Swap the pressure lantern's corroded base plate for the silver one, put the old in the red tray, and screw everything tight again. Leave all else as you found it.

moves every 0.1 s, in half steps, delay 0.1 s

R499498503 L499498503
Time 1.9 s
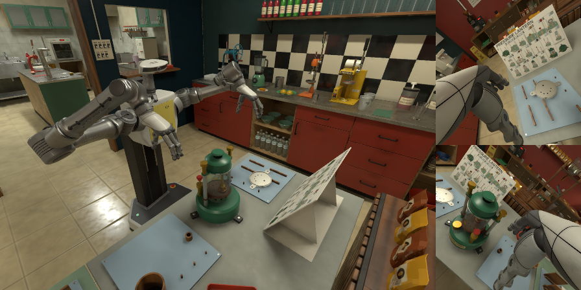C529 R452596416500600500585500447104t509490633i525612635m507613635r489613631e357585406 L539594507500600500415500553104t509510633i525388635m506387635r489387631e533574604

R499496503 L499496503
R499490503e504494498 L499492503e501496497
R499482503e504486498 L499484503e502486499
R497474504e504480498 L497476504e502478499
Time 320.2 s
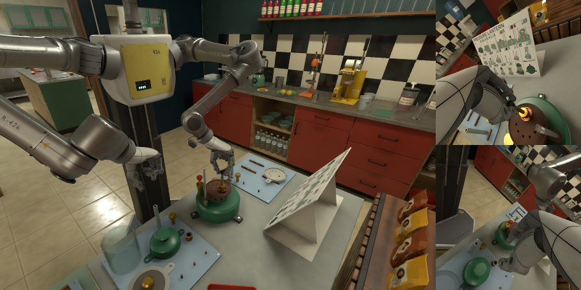C529 R446599373500600500547500588021t514525634i516577636m507547580r489543571e365505356 L504621417499600500400499503009t516463634i526438635m506439635r489453560e529522471

L500498503498582501500t500501500m500499500
L499498506498600501500t499503500i500497500m500498499e539470551
L499498506497606502500t499507500i500492500m500491499r500502503
L499498506497606502500m501490499r500501505e543476565
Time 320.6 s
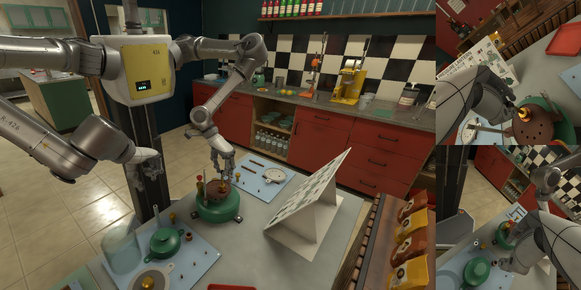C529 R446598373500600500547500588021t514525634i516577636m507547580r489543571e365505356 L504621417499600501423499564014t516465634i526436635m506436635r489453560e535516478

L500500507497606502500i499494500m501493500r500501506
L502498506497606502500t500501500m501498501r500501506e534490564
L504498505498606504500m500501501r500501505
L504498505500604503500r500502504
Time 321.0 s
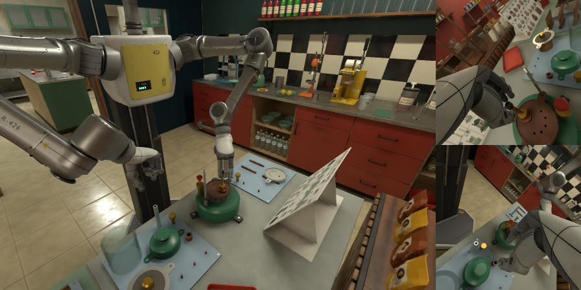C529 R446599373500600500547500588021t514525634i516577636m507547580r489543571e364505356 L503621417500600500493500600027t515471634i525428635m507427635r489455568e543512491

L505498504500604503500
L505498504498606504500
L505498504498606504500r500500501
L504498502500606503500
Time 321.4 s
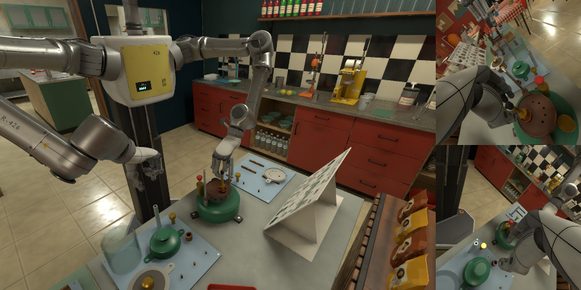C529 R446599373500600500547500588021t514525634i516577636m507547580r489543571e364505356 L504621418500600500568500573026t515470634i525428635m507428635r489457571e546514497

L503498500501604502500
L502496499501604502500
L500496497500606500500
L499498498500606500500
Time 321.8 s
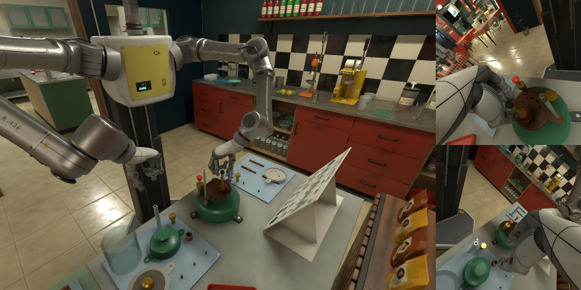C529 R446599373500600500547500588021t514525634i516577636m507547580r489543571e364505356 L505621418499600499600501502026t515470634i525428635m507428635r489457571e540520486

L499498498500606500500
L499496498502604499500
L497496500502604499500
L496498501500606497500e436520443
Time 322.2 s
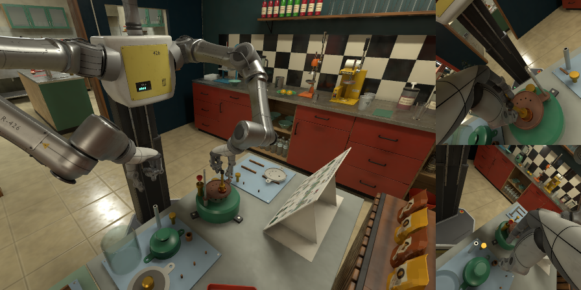C529 R446599373500600500547500588021t514525634i516577636m507547580r489543571e364505356 L505621417498600499570501429026t515470634i525428635m507428635r489457572e527524469

L494498499499606498500
L497498500499604498500
L496498501500606497500e458484469
L496498501500596497500
